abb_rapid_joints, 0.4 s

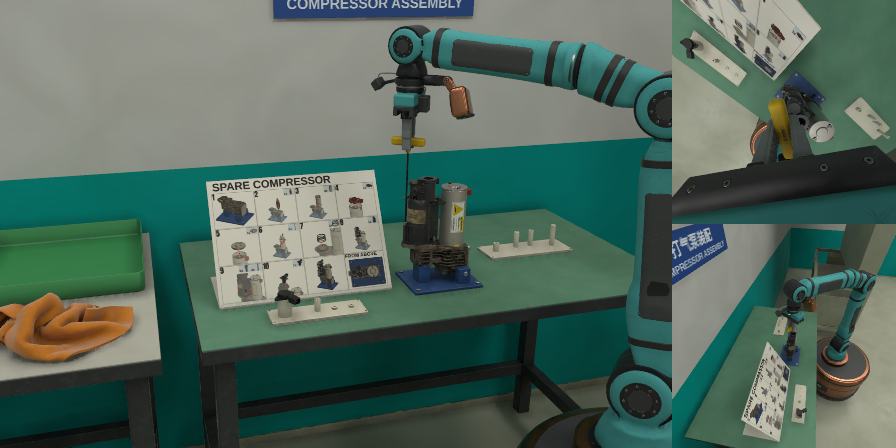R joints -33 -1 87 0 94 169, 547 311 1097, 0 0 -100, 69 -72 0, 17. Camera -814 1163 1444, 85 -42 -32, -44 -90 0
MoveAbsJ [-32.6,-1.4,87.0,-0.1,94.2,169.0], vmax, fine, tool0;
g_MoveTo 17.3;

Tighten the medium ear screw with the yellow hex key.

MoveAbsJ [-32.7,-1.2,86.1,-0.1,95.0,157.6], vmax, fine, tool0;
g_MoveTo 0.0;
